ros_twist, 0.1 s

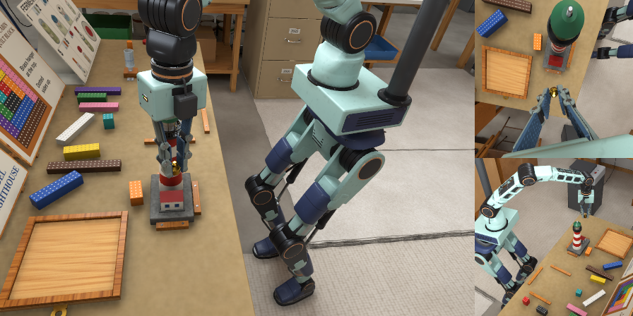R 547 260 209, 1 1 -100, -96 -29 -1, 19. Camera 643 755 644, -32 -70 -64, -94 34 9

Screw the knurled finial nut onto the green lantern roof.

twist: {linear: {x: -0.018, y: -0.146, z: 0.189}, angular: {x: 0.03, y: -0.07, z: 0.61}}
gripper: {position: 0.000}
